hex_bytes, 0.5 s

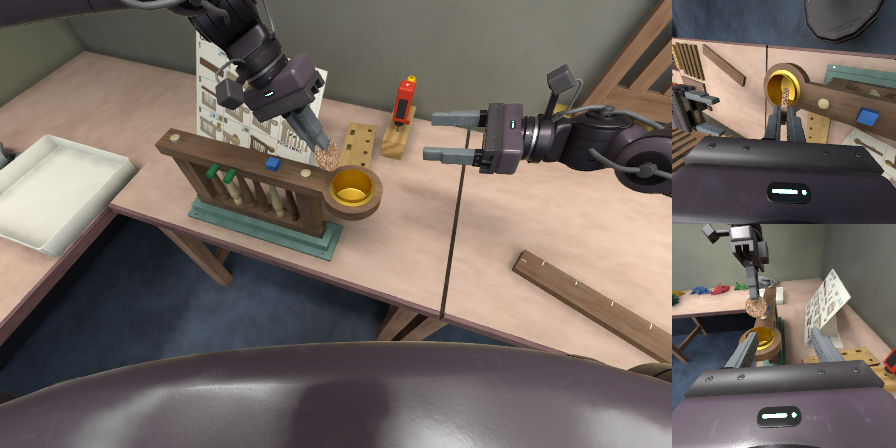R 164 326 366, -92 24 32, 33 0 95, 76. L -30 330 356, 50 85 -18, -80 53 27, 8. Base. Camera 684, 0 86 51, 100 0 0

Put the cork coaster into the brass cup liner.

8008008008008008004FF7ED7D5B05800800800F2B800800800
